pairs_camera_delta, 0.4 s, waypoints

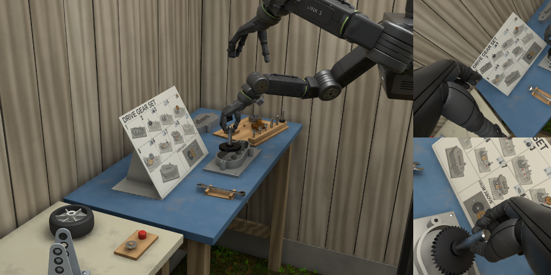R 88 -27 1817, -2 93 37, -99 4 -15, 7, tips 13 30 104, 21 50 105, 5 49 104, -8 35 47, -18 35 43. L 120 -220 1326, -2 93 37, 79 24 -56, 81, tips 13 10 103, 18 -89 104, 3 -90 105, -11 -90 102, -24 -88 86. Base. Camera 782, 2 -93 -37

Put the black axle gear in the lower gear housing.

R: position x=-1 y=+19 z=-7 rotation rx=-0.1 ry=-1.1 rz=-0.3 grip=-7 thumb thumb_x=+2 thumb_y=+20 thumb_z=-8 index index_x=-3 index_y=-11 index_z=-4 middle middle_x=+0 middle_y=-8 middle_z=-4 ring ring_x=+0 ring_y=+0 ring_z=+0 little little_x=+0 little_y=+0 little_z=+1 | L: position x=+1 y=+0 z=+0
